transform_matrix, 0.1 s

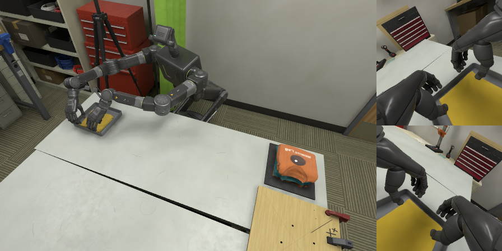R 771 -140 62, -7 20 -98, 81 59 6, 40, tips 15 20 125, 21 75 126, 4 75 126, -12 75 121, -28 77 109. L 731 -41 61, 9 -19 -98, -99 -15 -6, 41, tips 15 -19 124, 21 -75 125, 4 -75 125, -13 -75 121, -27 -77 109. Base. Camera 989 974 1026, -50 -47 -73, -71 71 2
right matrix: -0.585 0.808 -0.069 0.771 0.786 0.586 0.195 -0.140 0.198 0.060 -0.978 0.062; gripper: 0.040; thumb: 0.015 0.020 0.125; index: 0.021 0.075 0.126; middle: 0.004 0.075 0.126; ring: -0.012 0.075 0.121; little: -0.028 0.077 0.109
left matrix: 0.136 -0.987 0.090 0.731 -0.971 -0.151 -0.186 -0.041 0.197 -0.062 -0.978 0.061; gripper: 0.041; thumb: 0.015 -0.019 0.124; index: 0.021 -0.075 0.125; middle: 0.004 -0.075 0.125; ring: -0.013 -0.075 0.121; little: -0.027 -0.077 0.109
base: 0.000 0.000 0.000

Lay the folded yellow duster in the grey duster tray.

right matrix: -0.590 0.806 -0.046 0.771 0.783 0.586 0.209 -0.140 0.196 0.087 -0.977 0.077; gripper: 0.067; thumb: 0.015 0.005 0.125; index: 0.021 0.090 0.126; middle: 0.004 0.090 0.126; ring: -0.012 0.089 0.121; little: -0.028 0.091 0.108
left matrix: 0.132 -0.985 0.107 0.731 -0.972 -0.150 -0.179 -0.041 0.192 -0.080 -0.978 0.077; gripper: 0.068; thumb: 0.015 -0.004 0.124; index: 0.021 -0.089 0.125; middle: 0.004 -0.089 0.125; ring: -0.013 -0.090 0.121; little: -0.028 -0.089 0.109
